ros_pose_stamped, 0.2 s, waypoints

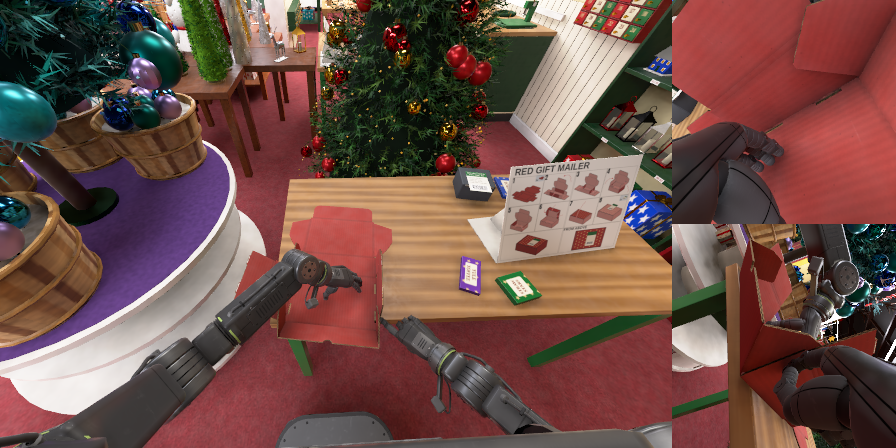R 340 -177 36, 61 4 -79, 48 78 40, 0, tips 28 66 79, 22 90 103, 4 34 54, -9 32 49, -19 32 46. L 454 -39 13, 2 -3 -100, -21 98 -3, 81, tips 13 9 103, 18 -89 104, 3 -90 106, -11 -90 102, -23 -88 86. Base. Head -3 49. Camera 127 -5 687, 66 -3 -75, -5 -100 0
right_pose: {position: {x: 0.3397, y: -0.1774, z: 0.0356}, orientation: {x: 0.309, y: 0.895, z: 0.123, w: 0.297}}
right_gripper: {position: 0.0000}
right_thumb: {thumb_x: 0.0276, thumb_y: 0.0656, thumb_z: 0.0794}
right_index: {index_x: 0.0220, index_y: 0.0899, index_z: 0.1027}
right_middle: {middle_x: 0.0045, middle_y: 0.0336, middle_z: 0.0539}
right_ring: {ring_x: -0.0085, ring_y: 0.0316, ring_z: 0.0492}
right_little: {little_x: -0.0188, little_y: 0.0319, little_z: 0.0457}
left_pose: {position: {x: 0.4538, y: -0.0389, z: 0.0131}, orientation: {x: -0.107, y: 0.994, z: -0.014, w: 0.008}}
left_gripper: {position: 0.0806}
left_thumb: {thumb_x: 0.0130, thumb_y: 0.0089, thumb_z: 0.1026}
left_index: {index_x: 0.0181, index_y: -0.0892, index_z: 0.1039}
left_middle: {middle_x: 0.0033, middle_y: -0.0897, middle_z: 0.1055}
left_ring: {ring_x: -0.0105, ring_y: -0.0898, ring_z: 0.1023}
left_little: {little_x: -0.0233, little_y: -0.0879, little_z: 0.0857}
base: {forward: 0.0000, left: 0.0000, turn_left: 0.000}
head: {pan: -0.048, tilt: 0.850}

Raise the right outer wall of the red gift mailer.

right_pose: {position: {x: 0.3322, y: -0.1976, z: 0.0345}, orientation: {x: 0.309, y: 0.895, z: 0.124, w: 0.296}}
right_thumb: {thumb_x: 0.0276, thumb_y: 0.0664, thumb_z: 0.0801}
right_index: {index_x: 0.0240, index_y: 0.0959, index_z: 0.1002}
right_middle: {middle_x: 0.0045, middle_y: 0.0336, middle_z: 0.0538}
right_ring: {ring_x: -0.0087, ring_y: 0.0315, ring_z: 0.0498}
right_little: {little_x: -0.0181, little_y: 0.0311, little_z: 0.0466}
left_pose: {position: {x: 0.4525, y: -0.0372, z: 0.0034}, orientation: {x: -0.104, y: 0.994, z: -0.009, w: 0.005}}
left_gripper: {position: 0.0715}
left_thumb: {thumb_x: 0.0111, thumb_y: 0.0058, thumb_z: 0.1035}
left_index: {index_x: 0.0193, index_y: -0.0901, index_z: 0.1041}
left_middle: {middle_x: 0.0053, middle_y: -0.0836, middle_z: 0.1065}
left_ring: {ring_x: -0.0105, ring_y: -0.0899, ring_z: 0.1023}
left_little: {little_x: -0.0232, little_y: -0.0880, little_z: 0.0857}
base: {forward: 0.0000, left: -0.0001, turn_left: 0.000}
